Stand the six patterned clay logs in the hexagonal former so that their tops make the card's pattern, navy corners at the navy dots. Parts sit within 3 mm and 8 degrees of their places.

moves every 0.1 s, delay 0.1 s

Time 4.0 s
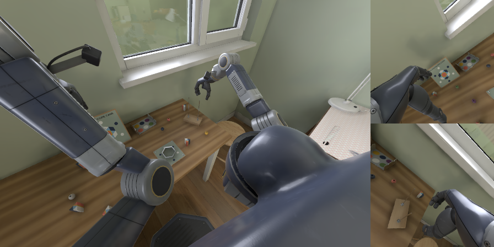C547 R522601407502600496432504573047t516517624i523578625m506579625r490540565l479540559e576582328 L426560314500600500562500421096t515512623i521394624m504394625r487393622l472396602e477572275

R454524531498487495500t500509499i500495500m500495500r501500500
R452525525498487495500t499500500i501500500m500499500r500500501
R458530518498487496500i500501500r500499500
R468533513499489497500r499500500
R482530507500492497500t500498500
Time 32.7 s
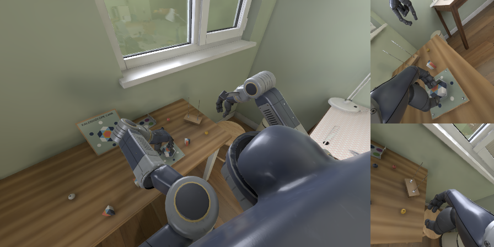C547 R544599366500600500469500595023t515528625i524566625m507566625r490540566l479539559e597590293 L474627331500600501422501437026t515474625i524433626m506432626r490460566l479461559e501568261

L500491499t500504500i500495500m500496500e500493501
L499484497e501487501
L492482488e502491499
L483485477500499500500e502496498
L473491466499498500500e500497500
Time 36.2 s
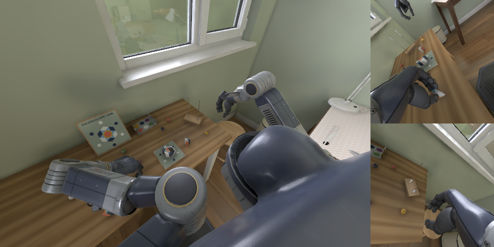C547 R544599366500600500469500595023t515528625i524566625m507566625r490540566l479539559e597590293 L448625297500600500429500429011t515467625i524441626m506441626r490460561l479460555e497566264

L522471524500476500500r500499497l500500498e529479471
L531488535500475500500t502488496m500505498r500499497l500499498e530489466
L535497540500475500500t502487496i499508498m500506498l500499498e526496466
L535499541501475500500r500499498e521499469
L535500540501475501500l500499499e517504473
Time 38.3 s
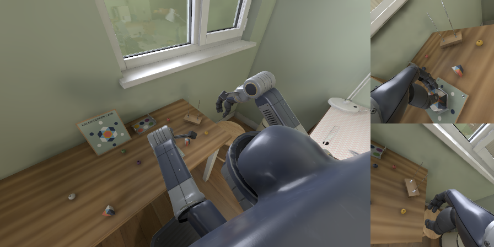C547 R544599366500600500469500595023t515528625i524566625m507566625r490540566l479539559e597589293 L480625336501600502516502401010t515467624i525442626m506441625r490458556l478458551e516566240

L500509499e499501502
L500509499e499503501
L500506499e500504499
L500504499e500501500
L500502499e500501500
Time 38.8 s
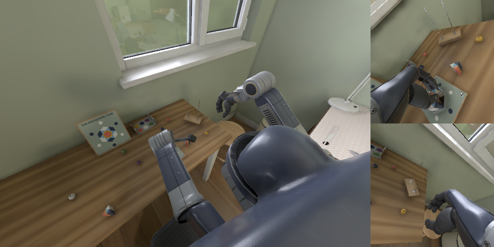C547 R544599366500600500469500595023t515528625i524566625m507566625r490540566l479539559e597589293 L480630336501600502516502401010t515467624i525442626m506441625r490458556l478458551e516568240

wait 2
Lt501491497i498506498m500504498r500499499
Lt500497499i499502499m500501499r500499500
Lt500501500i500499500m500499500r500501500
Lt500502500i500498500m500498500r500501500
Lt500503500i500497500m500497500
Lt500504500i500496500m500496500
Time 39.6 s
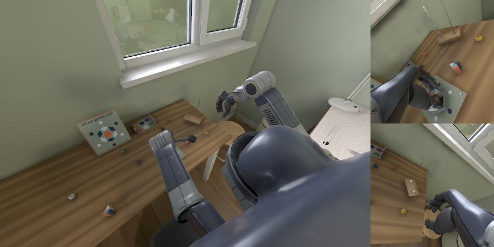C547 R544599366500600500469500595023t515528625i524566625m507566625r490540566l479539559e597589293 L480630336501600502516502401014t514469625i525440626m506440625r490458556l478458551e516568240

Li500496500m500496500
hold
Li500499500
hold
hold
L500492499t500509500i500491500m500492500r500501502l500502504
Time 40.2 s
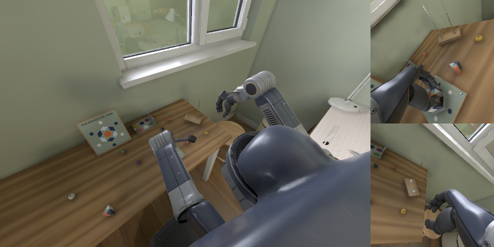C547 R544599366500600500469500595023t515528625i524566625m507566625r490540566l479539559e597589293 L480630336501600502516502401021t515472624i525436626m506436625r490458556l478458551e516568240

L499483498t501511500i499492500r500501506l500501503
L495476493t500507500m500494500r500501505l501502506
L490475487t500501500l500500503
L480483474t500497500r500499504l500500503e505488491
L471492463l500500502e506490488
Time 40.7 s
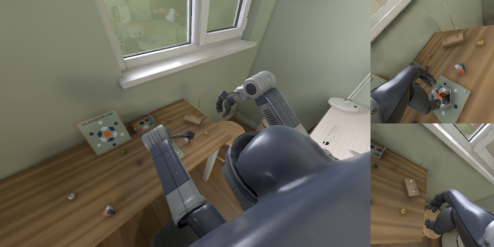C547 R544599366500600500469500595023t515528625i524566625m507566625r490540566l479539559e597589293 L477621332501600502516502401037t515480625i524428626m506428625r490460562l478460556e517564239

L466498458e504494491
L466500457r500500502
L466500457499500501500l501500501
L466500458r500501501e501502499
L466500458499500500500l500501501e498500506
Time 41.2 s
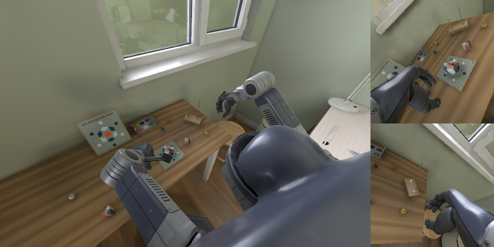C547 R544599366500600500469500595023t515528625i524566625m507566625r490540566l479539559e597590293 L459620309500600502516502401035t515478625i524428626m506428625r490459566l479460559e519562234

L466500457l500501501
L466500457499500500500
L466500458e488507523
L466500458e483506531
L466501459499500500500e477512537
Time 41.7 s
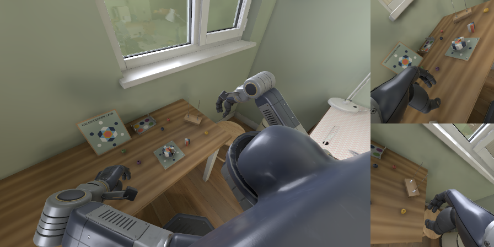C547 R544599366500600500469500595023t515528625i524566625m507566625r490540566l479539559e597590293 L440620286500600501516501401035t515478625i524428626m506428625r490460566l479461560e516565241

L470507463e473516537
L476513469e473516532
L485515480
L493514491
L498509497
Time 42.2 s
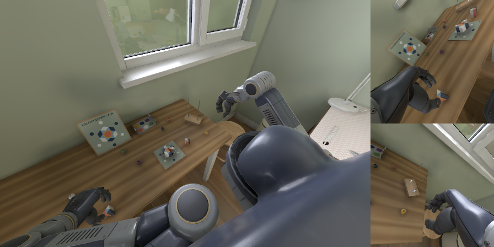C547 R544599366500600500469500595023t515528625i524566625m507566625r490540566l479539559e597590293 L428625271500600501516500401035t515478625i524428626m506428625r490460566l479461560e503573258

hold
hold
hold
L500506499500499500500t500495500i500507500m500505500
L500512498
L500511498t500495500i500507499m500505500
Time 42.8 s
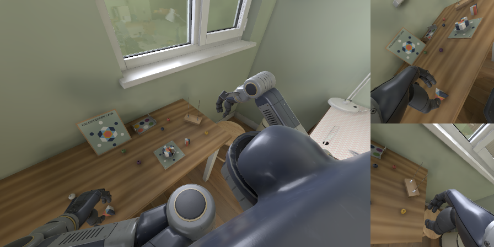C547 R544599366500600500469500595023t515528625i524566625m507566625r490540566l479539559e597590293 L428628271500600500517500401033t515477625i524429626m506429625r490460566l479461560e502575258

L500508499t500495500i500507499m500505500
Lt500495500i500507500m500505500
L500501499t500495500i500505500m500505500
Lt500495500i500505500m500505500
Lt499500500i500505500m500505500
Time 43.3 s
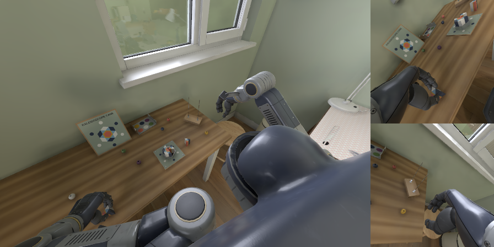C547 R544599366500600500469500595023t515528625i524566625m507566625r490540566l479539559e597590293 L428632271500600500517500401016t515470625i524440626m506437625r490460566l479461560e502576257

Li499501500m500506500
Lt500500499m500506499
Lm500507499
Lm500507499
L500499499m500507499
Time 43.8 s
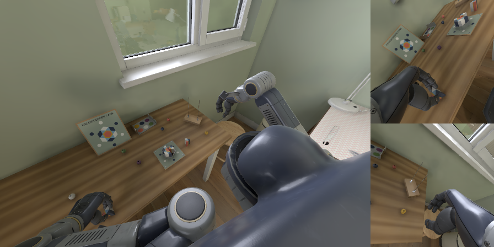C547 R544599366500600500469500595023t515528625i524566625m507566625r490540566l479539559e597590293 L428632271500600500517500401014t515472625i523442626m506443626r490460566l479461560e502576257

L500489499500501500500t500494499i500503499m500502498
L501477500500503500500t500489497i500505498m500502497r500500498l500500498
L507466507500509500500t501485496i499507498m500504497r500500497l501500497e498486505
L515461516500516500500t500488497i499505498e502482503
L525473527500519500500t501491498r500500497l501499497
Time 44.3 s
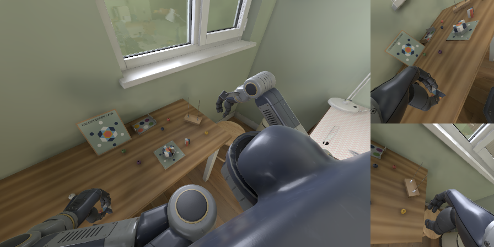C547 R544599366500600500469500595023t515528625i524566625m507566625r490540566l479539559e597590293 L429623272500600500511500401012t515470624i524443625m506444625r490460564l479461558e502573259

L534489537500520500500t501490498i499506498r500500497
L539497541500520500500t501491498i499505499l500500498e518497478
L539499541500519500500r499500497l500500498e513496483
L539500541501519500500t501490497l500500498e508498488
L539500542501519500500t501489497i498506498m499506497r500499497l500499498e505498493
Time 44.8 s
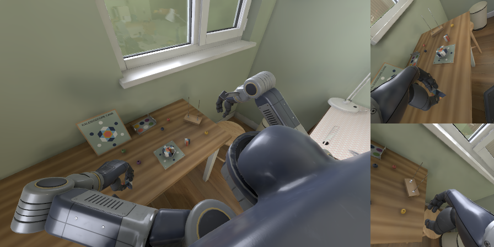C547 R544599366500600500469500595023t515528625i524566625m507566625r490540566l479539559e597590293 L447615292499600499474499404012t515470624i524443626m507444626r490460560l479460555e509569251

L539500542501519499500t501488497l500499498e500497500
L539499541501520499500r500499498e498498504
L539499541501520500500i499507497r500499498l500499499e495499507
L538500541501519500500l500499499e493498510
L534501537501517499500e491496513
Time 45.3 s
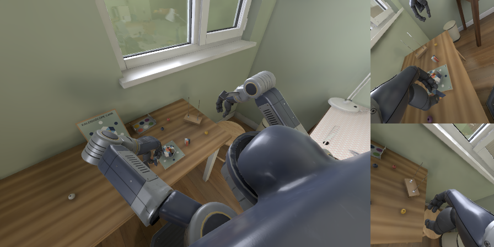C547 R544599366500600500469500595023t515528625i524566625m507566625r490540566l479539559e597589293 L469615316499600499440499420011t515470624i524443626m506444625r490459557l478459552e510568251

L529502532501515499500r499498499
L521505522501511499500
L512508512501507499500
L504505505
Lt500491498i499504499m500504499
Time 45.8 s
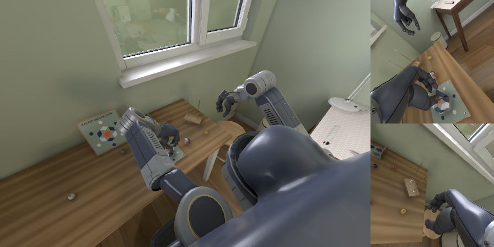C547 R544599366500600500469500595023t515528625i524566625m507566625r490540566l479539559e597589293 L483617331500600499422499437011t515470624i524443625m506445625r490457556l478458551e505568256

L500500499
hold
Lt500492498i498505498m500504498
hold
L499503498501501499500
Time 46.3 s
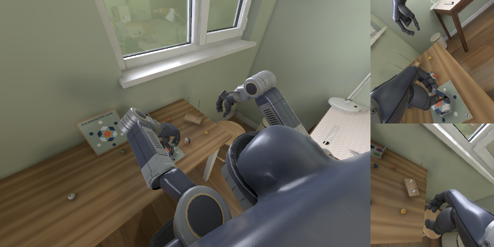C547 R544599366500600500469500595023t515528625i524566625m507566625r490540566l479539559e597589293 L483618331500600500422500438011t515470624i524442626m506444626r490457556l478458551e505568257

L498509498501502499500
L497513499501502499500
L497513499
L497510499500500499500
L497505500
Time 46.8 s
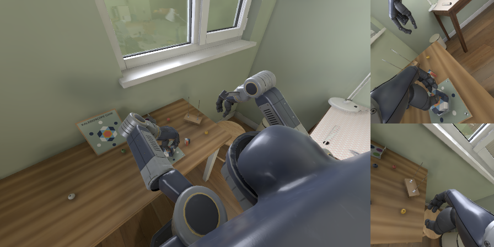C547 R544599366500600500469500595023t515528625i524566625m507566625r490540566l479539559e597589293 L482623331501600501420502440012t515470625i523442625m506444626r490457556l478458551e504571257

L497503500e497499503
L499503499e499498501
L500504499
L500504499
L500503499
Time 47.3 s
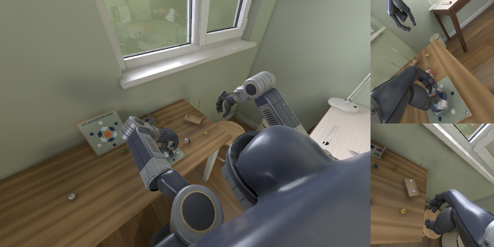C547 R544600366500600500469500595023t515528625i524566625m507566625r490540566l479539559e597590293 L481627332502600501420502440012t515470625i523442625m506444626r490457556l478458551e503572258

hold
hold
Lt500493498i499504499m500503498
Lt500498500i500501500m500501500
Lt500501500i500499500m500499500
Lt500502500i500498500m500498500
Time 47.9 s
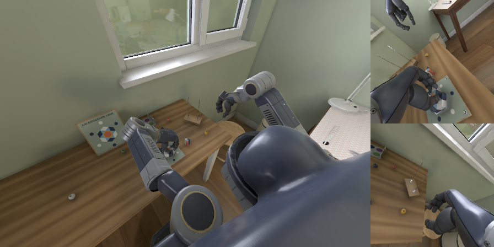C547 R544599366500600500469500595023t515528625i524566625m507566625r490540566l479539559e597590293 L481627332502600501420502440012t515470625i524442626m506444626r490457556l478458551e503573258

Lt500504500i500497500m500497500
Lt500505500i500496500m500496500
Lt500507500i500492500m500488500r500502504l501502502
Lt500507500m500491500l501502505
Li500496500r500502507l500501504
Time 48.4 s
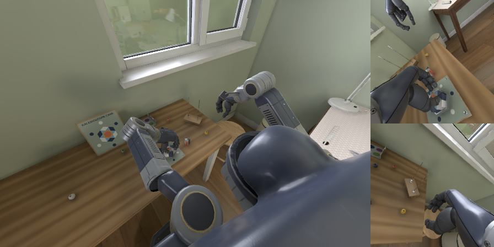C547 R544599366500600500469500595023t515528625i524566625m507566625r490540566l479539559e597590293 L482627332502600501420502440023t515475624i524437626m506438626r490457556l478459551e502573258

Lr500500504l500501503
Lm500501500r500500502
Lt500501500r500500502l500500502
Lt500500499r500500502l501500502
Lt500499500r500500502
Lm500500499r500500502l501500502
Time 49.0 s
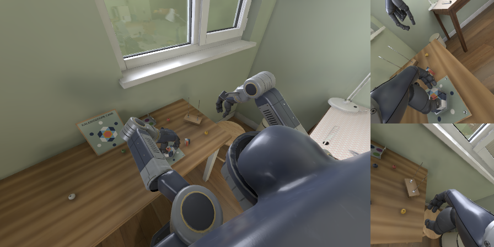C547 R544599366500600500469500595023t515528625i524566625m507566625r490540566l479539559e597590293 L481627332502600501420502440032t515479624i524432626m506433626r490459564l478461557e502573258

L500498499t500501500i500496499m500495499
L500492499t500501500r500501501
L502485500500501500500t500500501i500496500l500500501
L509482506500503500500t500499500
L517484514500506501500t500499500
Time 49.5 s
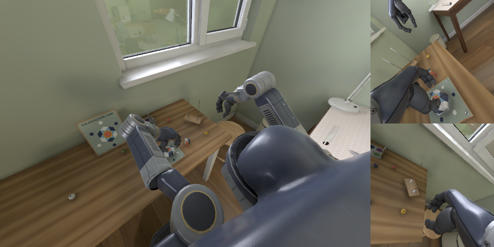C547 R544599366500600500469500595023t515528625i524566625m507566625r490540566l479539559e597590293 L482623332502600501420502440036t515479625i524428625m506428625r490460566l479461559e503572258

L527491523500510501500e490490512
L534498529500513501500
L533506527500513501500
L526513522501511500500
L516515513501508500500
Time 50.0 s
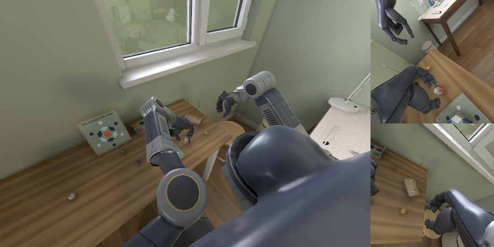C547 R544599366500600500469500595023t515528625i524566625m507566625r490540566l479539559e597589293 L498622346500600499409499458036t515478624i524428625m506428625r490460566l479461560e496568265

L507514504501505500500
L502508500501503499500
hold
hold
hold
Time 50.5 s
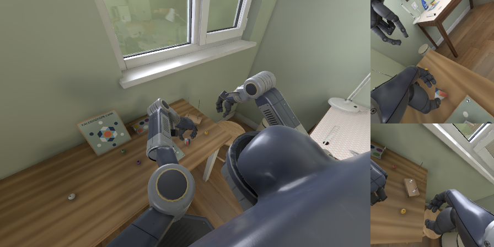C547 R544599366500600500469500595023t515528625i524566625m507566625r490540566l479539559e597589293 L501627349500600500406500465036t515478624i524428625m506428625r490460566l479461560e491571268

L500506498t500495500i500505500m500504500
L500511499
L500511499i500506500m500504500
L500507499t500496500i500506500m500504500
L500504499t500496500i500506500m500504500
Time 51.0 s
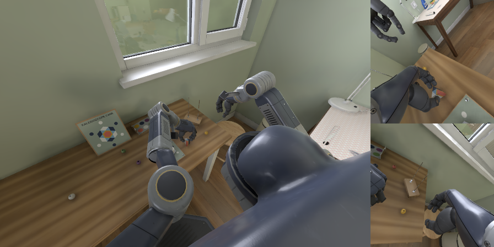C547 R544599366500600500469500595023t515528625i524566625m507566625r490540566l479539559e597589292 L501631348500600500406500465026t515474624i524433626m506432625r490460566l479461560e490573268

Lt500496500i500506500m500504500
Lt500496500i500506500m500504500
Lt500496500i500506500m500504500
L500499498t500496500i500506500m500504500
Lt500501500i500501499m500505500
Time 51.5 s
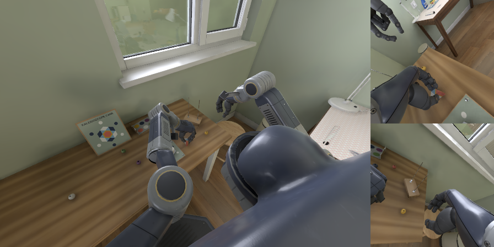C547 R544599366500600500469500595023t515528625i524566625m507566625r490540566l479539559e597589293 L501632349500600500406500465014t515469625i524442626m506438625r490460566l479461560e490573268

Lm500505500
Lm500506499
L500498499m500506499
L500490499m500506499
L498479498500498500500m500506500e504489500
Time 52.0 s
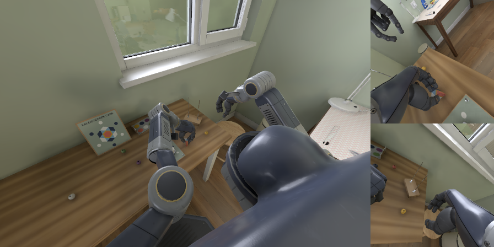C547 R544599366500600500469500595023t515528625i524566625m507566625r490540566l479539559e597589293 L501631349500600500406500465014t515472625i524442625m506443626r490460566l479461560e490573268

L493466496500494500500m500506499e511481495
L485460493500490500500t500492498i499501499m500502498l500500499
L471471487500488500500t500487497i499503499m500502497r500499498l500500498
L459487483500487501500t501484496i499505499m500504497r500500497l501500497
L458497483500488501500t500487496r500500497e505502496
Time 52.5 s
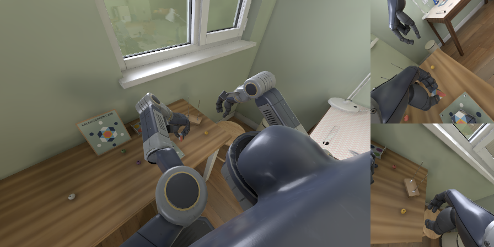C547 R544599366500600500469500595023t515528625i524566625m507566625r490540566l479539559e597590293 L491616345500600501413501450012t515470624i524441625m506444625r490460565l478461558e496566265

L463502485499490500500t500489497i498507498m499507497r500500497l501499497e501501499
L473506489499493500500r500500497
L484508493500496500500t500491498i498506498m499506497l500500498
L493505496500498501500t500492498i499505498r500500497l500500498
Lm500504498l500500498
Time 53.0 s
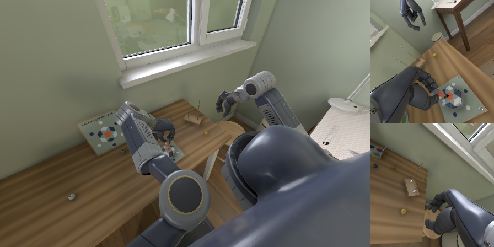C547 R544599366500600500469500595023t515528625i524566625m507566625r490540566l479539559e597589293 L477618339500600500421500438011t515470624i523442625m506445625r490460560l479460555e497568264

Lr500499497l500499498
Li499504499l500499498
L500501499
L500506498500501498500
L500512497500502497500r500498499
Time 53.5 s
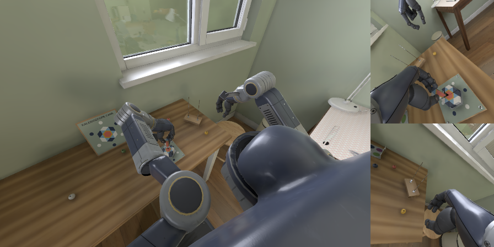C547 R544599366500600500469500595023t515528625i524566625m507566625r490540566l479539559e597589293 L477619339500600500421500438012t515470625i524442625m506445625r490459557l478459552e497568264

L500514497500502498500
L500512496
L500507496
L501503496
L501503497
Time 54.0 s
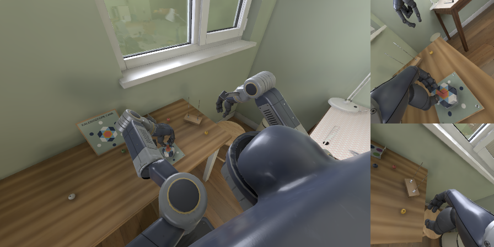C547 R544599366500600500469500595023t515528625i524566625m507566625r490540566l479539559e597589293 L477625338502600500420502440012t515470625i524442625m506444625r490457556l478459552e496572264

L500504498
L499504499
L499503499
L500502499
hold
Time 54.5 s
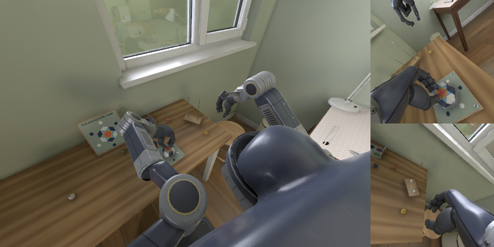C547 R544599366500600500469500595023t515528625i524566625m507566625r490540566l479539559e597589293 L477627338502600500420502440012t515470625i524442625m506444625r490457556l478459552e496573264

hold
Lt499494499m500503499
Lt500498500i500501500m500501500
Lt500501500i500499500m500499500
L500500499t500502500i500498500m500498500
Lt500504500i500497500m500497500
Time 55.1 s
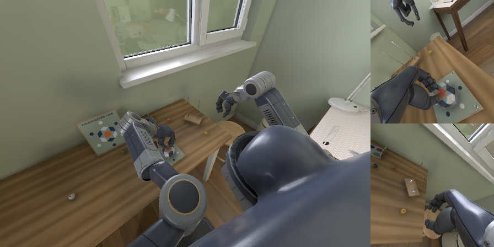C547 R544599366500600500469500595023t515528625i524566625m507566625r490540566l479539559e597589293 L477627338502600500420502440013t515470625i524441626m506444626r490457556l478459552e496573264

Lt500505500i500496500m500496500
Lt500507500i500493500m500489500r500501502l500501502
Lm500491500r500502506l500502505
Lt500505500i500497500m500495500r500502506l500501504
Lr500501503
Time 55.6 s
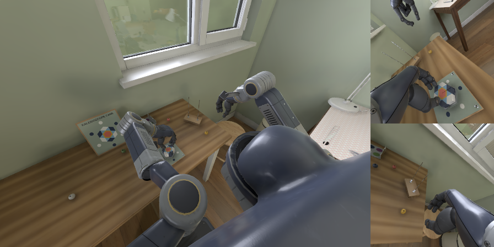C547 R544599366500600500469500595023t515528625i524566625m507566625r490540566l479539559e597589293 L477627338502600500420502440027t515476624i524433626m506434626r490458559l478460554e496573264

Lt500502500r500500502l501500502
Lr500500502
hold
Lt499500500r500500502l500500502
Lr500500502
L500498499t500505500i500495500m500495500l500500502e501496500
L500492499e501492501
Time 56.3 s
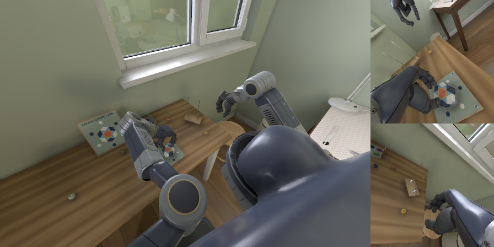C547 R544599366500600500469500595023t515528625i524566625m507566625r490540566l479539559e597589293 L477627338502600500420502440030t515477624i524433626m506433626r490459565l479461559e496573264

L500483498t500503500
L499471498t500498500
L497462497
L491459492e500479503
L484460487
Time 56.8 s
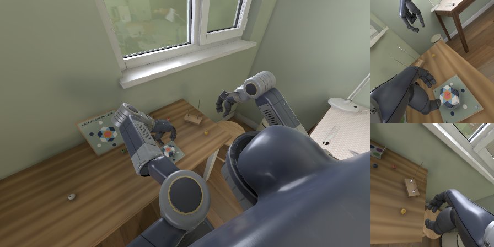C547 R544599366500600500469500595023t515528625i524566625m507566625r490540566l479539559e597589293 L476616337502600500420502440037t515480624i524428626m506428626r490459566l479461560e497567264

L481466485
L482473486
L487482489
L492489493
L496496496
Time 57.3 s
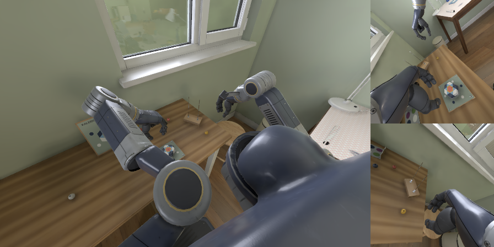C547 R544599366500600500469500595023t515528625i524566625m507566625r490540566l479539559e597589293 L468599331502600500420502440036t515479624i524428626m506428626r490459566l479461560e496559266

hold
hold
L500499499
hold
hold
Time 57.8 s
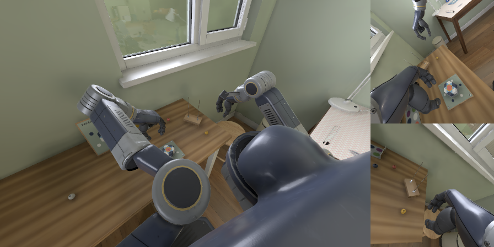C547 R544599366500600500469500595023t515528625i524566625m507566625r490540566l479539559e597589293 L467598330502600500420502440036t515479624i524428626m506428626r490459566l479461560e496559266

hold
hold
hold
hold
